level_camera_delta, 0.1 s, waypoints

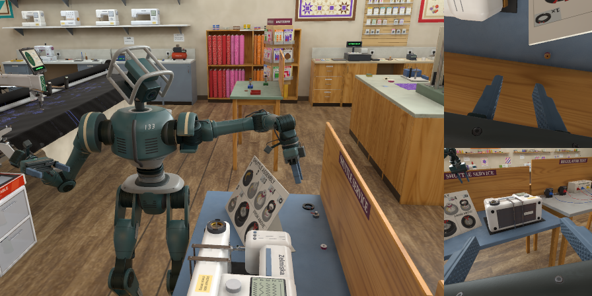R -649 544 1276, 87 7 -49, -47 -18 -86, 110. L 274 564 1228, 24 94 -23, 30 15 94, 42. Base. Camera 894, -1 34 94, 100 2 0

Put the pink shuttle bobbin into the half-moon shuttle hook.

R500500500 L577506530510528490500 B500500500
